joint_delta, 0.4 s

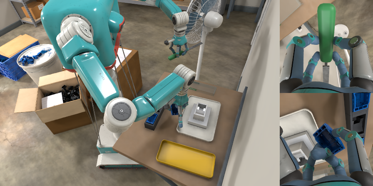R joints 33 57 -44 106 70 -90 -50, 388 -314 115, -10 8 -99, -9 99 9, 71, tips 0 -102 103, 23 0 125, 0 -17 79, -22 0 125. L joints 62 30 -70 89 -112 85 -126, 448 99 124, 0 -1 -100, -96 26 -1, 33, tips 0 23 122, 24 0 122, 0 -24 122, -23 0 122. Torso joints 612. Base. Camera 308 -868 813, -9 69 -72, 99 3 -10

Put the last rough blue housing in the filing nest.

R713294397222393348686501t500499499i487500496m500500501r513500496 L500500500501500501500485t501476487i463497473m504537474r535497476
